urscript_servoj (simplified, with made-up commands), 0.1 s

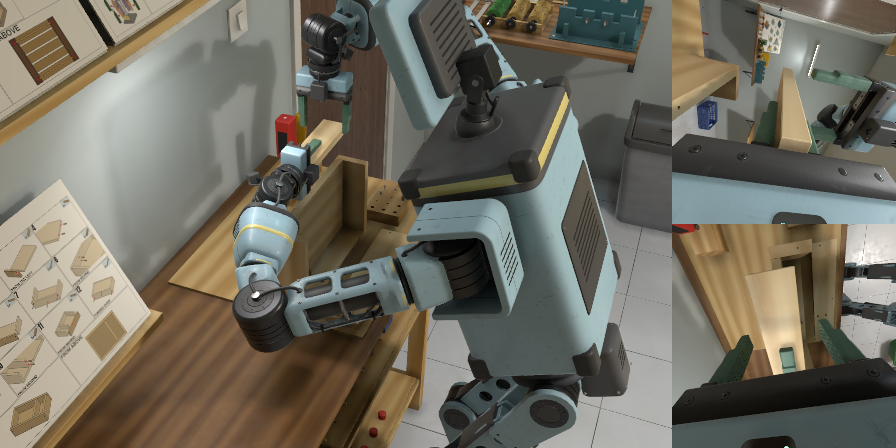R joints 153 31 -109 100 -56 88 -30, 452 -136 356, 0 0 -100, -100 -5 0, 85. L joints 94 31 -76 106 -38 21 24, 456 -91 315, -2 -100 0, -1 0 100, 18. Torso joints 437. Base. Camera -193 1407 1281, 30 -76 -58, -93 -37 0
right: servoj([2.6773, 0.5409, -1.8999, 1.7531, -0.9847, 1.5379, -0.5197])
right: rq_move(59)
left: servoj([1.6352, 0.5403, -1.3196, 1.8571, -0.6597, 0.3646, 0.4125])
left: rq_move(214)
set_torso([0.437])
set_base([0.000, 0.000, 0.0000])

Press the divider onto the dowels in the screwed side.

right: servoj([2.6567, 0.6466, -1.8412, 1.8367, -1.0213, 1.5923, -0.7141])
left: servoj([1.6461, 0.5432, -1.3290, 1.8617, -0.6632, 0.3602, 0.4189])
left: rq_move(252)
set_base([0.000, 0.000, -0.0001])
